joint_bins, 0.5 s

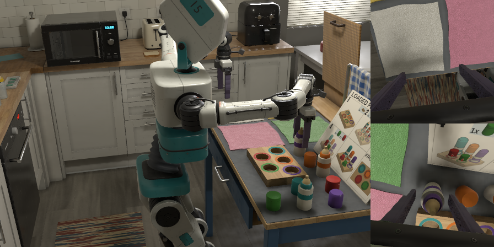R joints 95 15 -96 71 -84 88 -124, 538 -62 928, 0 0 -100, 1 -100 0, 78. L joints -1 109 16 128 114 -89 41, 310 349 1020, 0 0 -100, 0 -100 0, 128. Torso joints 345. Base. Camera -201 -1597 1776, 14 90 -42, 98 -17 -3

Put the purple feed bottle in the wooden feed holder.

124 128 126 128 126 125 128 143 128 128 128 128 128 128 128 255 128 128 128 128
